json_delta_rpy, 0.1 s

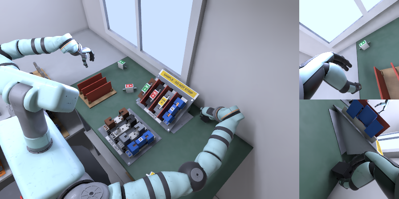R 726 -210 46, 48 7 -88, -15 99 0, 25, tips 13 20 104, 18 56 105, 3 59 105. L 462 416 153, 0 0 -100, -87 -50 0, 45, tips 12 -10 104, 18 -68 105, 3 -68 105. Base. Camera 145 -424 803, 44 49 -76, 74 -67 0

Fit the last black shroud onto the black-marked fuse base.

{"right": {"position": {"x": -6.4, "y": -0.3, "z": 0.7}, "rotation": {"roll": -0.1, "pitch": 0.0, "yaw": -0.3}, "grip": 0.23, "thumb": {"thumb_x": -0.5, "thumb_y": -1.9, "thumb_z": 0.9}}}
